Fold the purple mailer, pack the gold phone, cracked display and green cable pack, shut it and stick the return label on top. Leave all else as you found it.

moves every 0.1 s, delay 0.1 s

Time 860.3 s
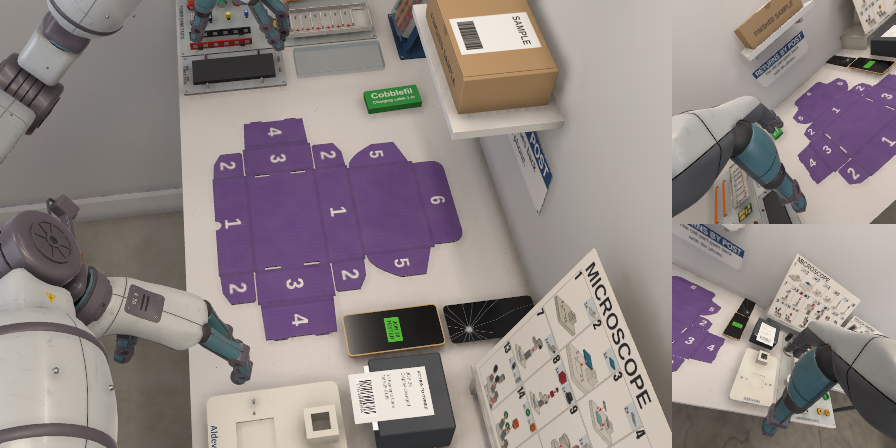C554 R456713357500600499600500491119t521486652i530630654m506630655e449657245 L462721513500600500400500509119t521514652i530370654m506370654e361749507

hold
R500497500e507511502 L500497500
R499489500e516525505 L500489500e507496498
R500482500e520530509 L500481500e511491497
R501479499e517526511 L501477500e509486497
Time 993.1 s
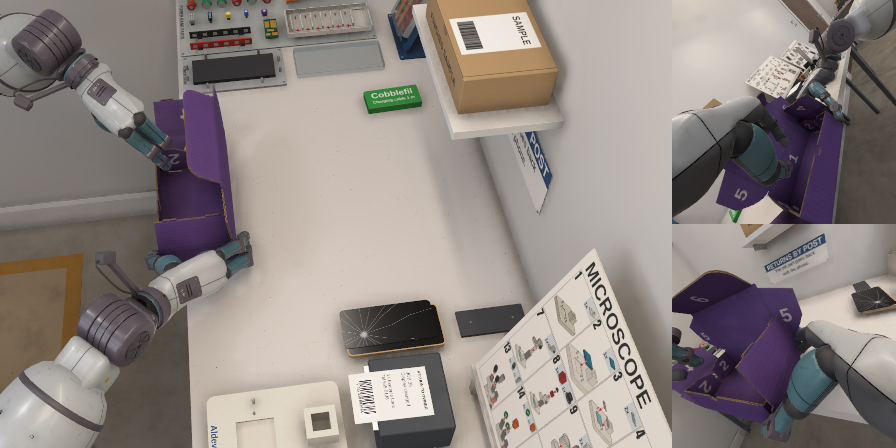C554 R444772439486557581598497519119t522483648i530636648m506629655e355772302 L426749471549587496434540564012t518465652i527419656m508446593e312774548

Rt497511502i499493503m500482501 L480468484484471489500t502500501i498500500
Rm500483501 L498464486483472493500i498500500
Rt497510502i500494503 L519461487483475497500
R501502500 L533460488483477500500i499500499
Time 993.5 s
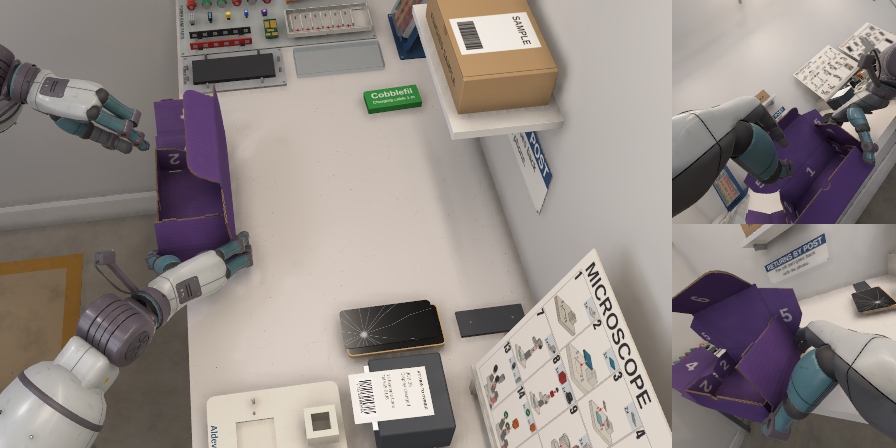C554 R444772438486557581598497519119t522484649i530637648m506629655e355772302 L421735464561579499423559523013t520465653i525419656m508446593e312791529

Rt497508501i500495502m500484501 L539461488484478502500t501500500i499500499
Rt497507501i499495502m500485501 L529470491488484501500
Rt497506501i499496501m500486501 L514485494495492500500t501500500i499500500
hold
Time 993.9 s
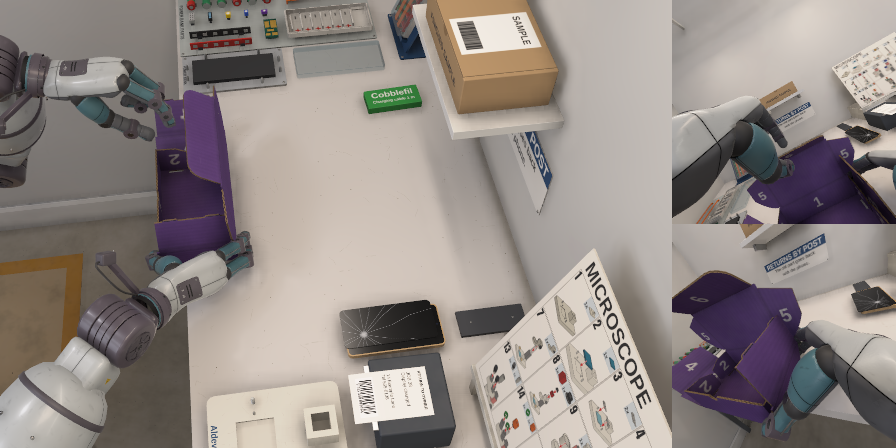C554 R444772438486557581598497519119t522484649i530637648m506629655e355772302 L434721460560580498420559490012t521465653i524419655m508446593e336788505

Rt497505501i499497501
hold
hold
hold
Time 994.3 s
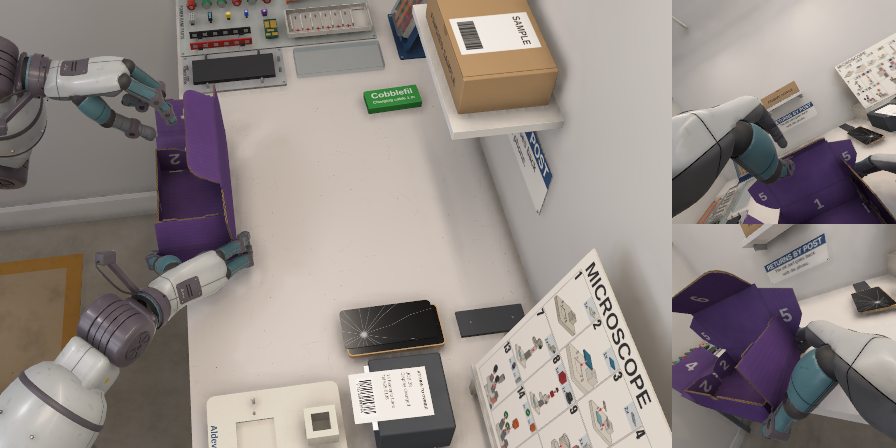C554 R444772438486557581598497519119t522484649i530638648m506629655e355772302 L434721460560580499420560490012t521465653i523419655m508446593e338788504

hold
L501501501
L502501502
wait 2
L501501500
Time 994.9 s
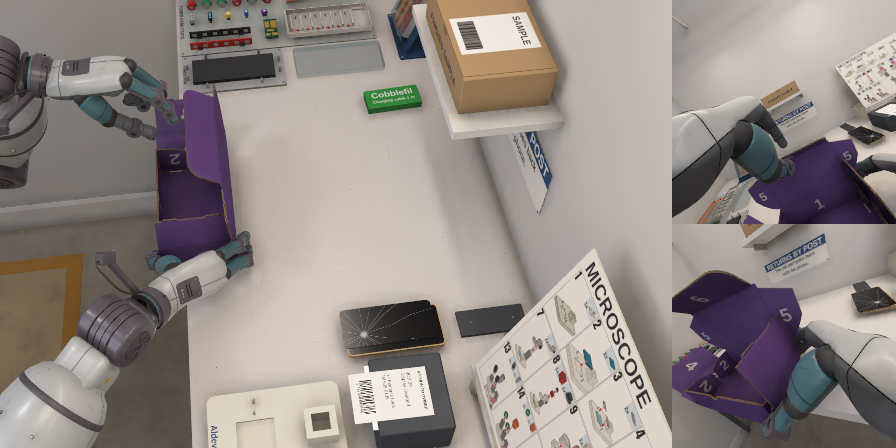C554 R444772438486557581598497519119t522484649i530638648m506629655e355772302 L435721461560580499420560490012t521465653i523419655m508446593e338788504

L508505502500499501500
L516510503500498502500
L519512503
L518512503500499501500
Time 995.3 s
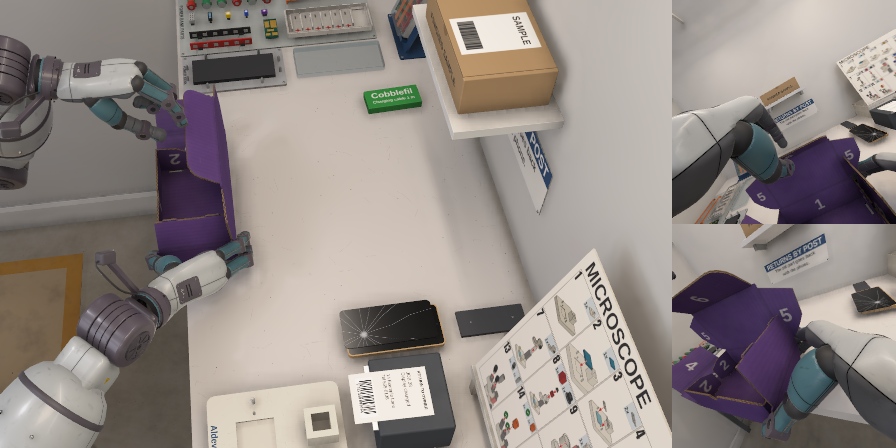C554 R444772438486557581598497519119t522484649i530638648m506629655e355772302 L439724462559581500420558488012t521465653i523419655m508446593e338788504

L516512503
L514511502
L509507501
hold
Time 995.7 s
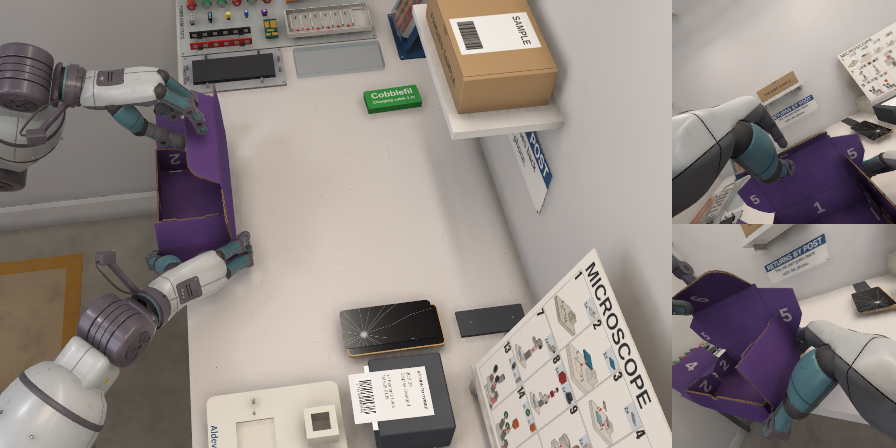C554 R444772438486557581598497519119t522484649i530638648m506629655e355772302 L445728463558582501419558488012t521465653i523419655m508446593e337789503

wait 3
Lt501498500i500501500
Lt500495500i500504500
hold
Lt500496500i500505500
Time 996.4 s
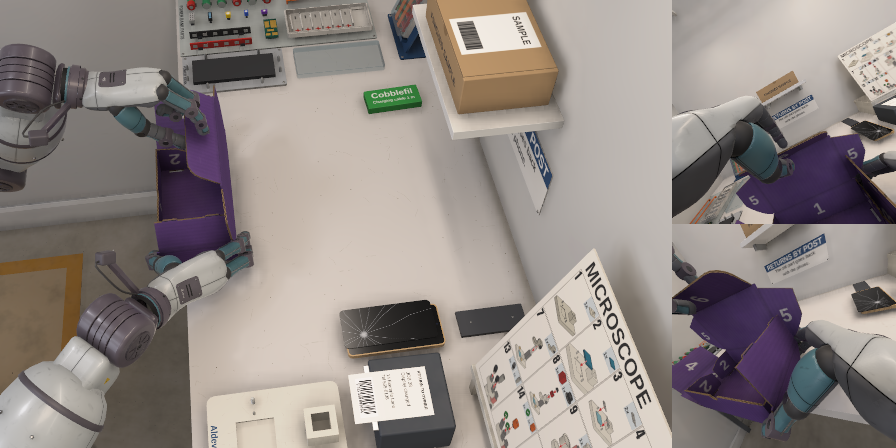C554 R444772438486557581598497519119t522484649i530638648m506629655e355772302 L446728463558581501419558488010t521463653i523420655m508446593e337789503

Lt500496500i500505500
Lt500496500i500505500
Lt500496500i501505500
Lt500496500i501505500
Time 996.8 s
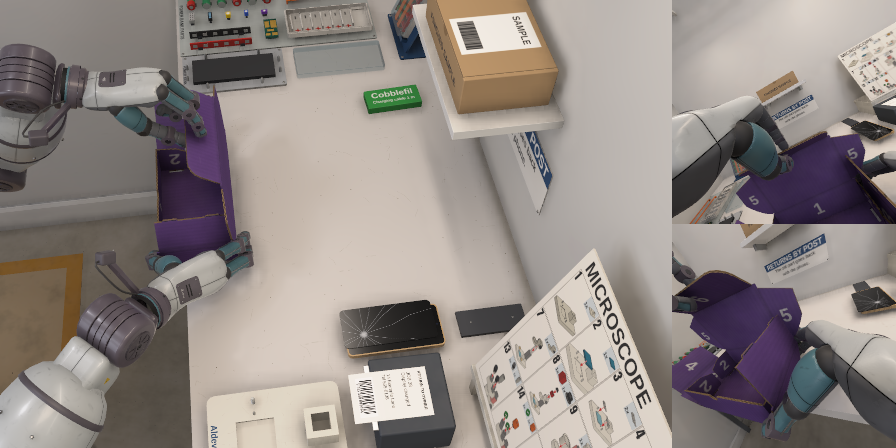C554 R444772438486557581598497519119t522484649i530638648m506629655e355772302 L446728463558581501419558488002t521458653i524426655m508446593e337789503

Lt500496500i501505500
Lt500496500i500501500
Lt500496500i500499500
Lt500500499i500502500
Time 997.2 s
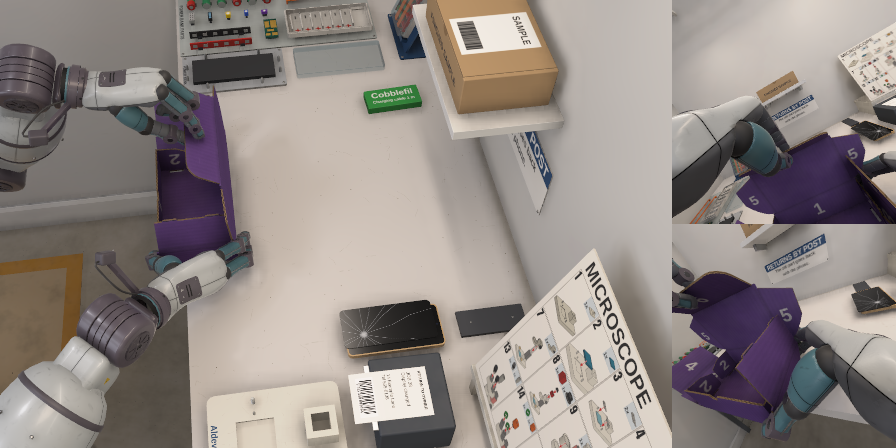C554 R444772438486557581598497519119t522484649i530638648m506629655e355772302 L446728463558581501419558488000t522454653i525430655m508446593e337789503

Lt500496498i501508498m500500498
Lt501491497i502514496m500501496
Lt501487496i502516494
Lm500500496
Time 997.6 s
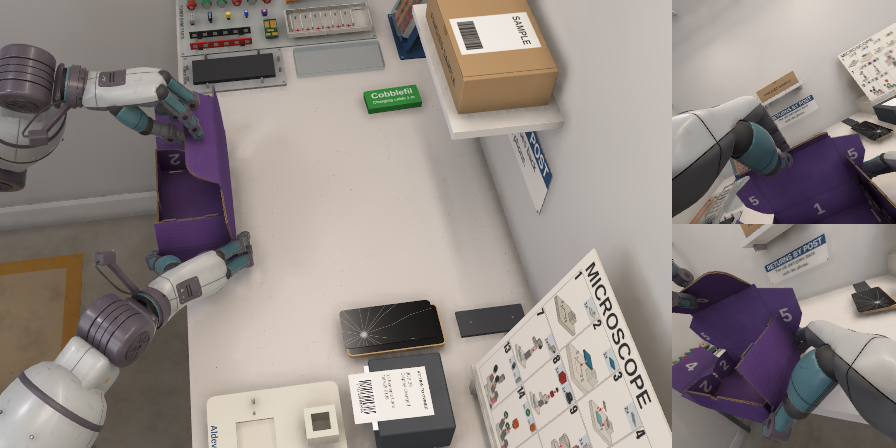C554 R444772438486557581598497519119t522484649i530638648m506629655e355772302 L446728463558581501419558488000t522453653i525432655m508446591e337789503

Lt501487496m500500496
Lm500500496
L503501500500500500500m500500496
L515503502500500497500m500500496
